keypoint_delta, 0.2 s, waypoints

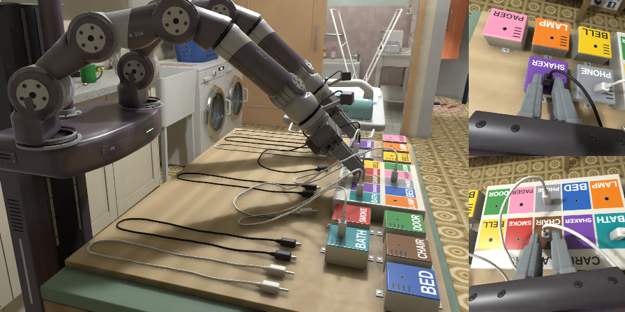R 269 315 855, 69 71 -13, -18 0 -98, 18. L 336 313 1127, 67 71 -24, -33 0 -94, 18. Base. Camera 390, 0 32 95, 100 0 0

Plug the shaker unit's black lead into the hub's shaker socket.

R472478502505495508501504509 L472477505503504511506496510 B500500500
